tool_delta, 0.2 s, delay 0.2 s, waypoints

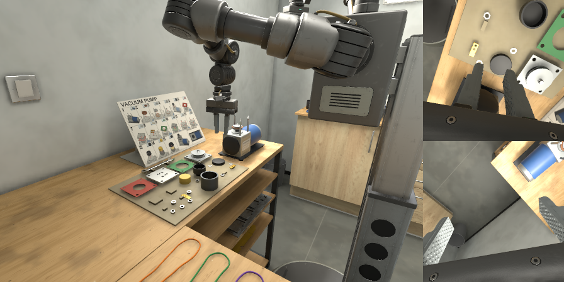R 377 -88 1180, -1 100 0, -91 -1 -41, 110. L 38 269 869, 0 100 1, -92 -1 39, 27. Base. Camera 444, 0 34 94, 100 0 0

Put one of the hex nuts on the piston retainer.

R501502500500500500500 L614504547500501485500 B500500500
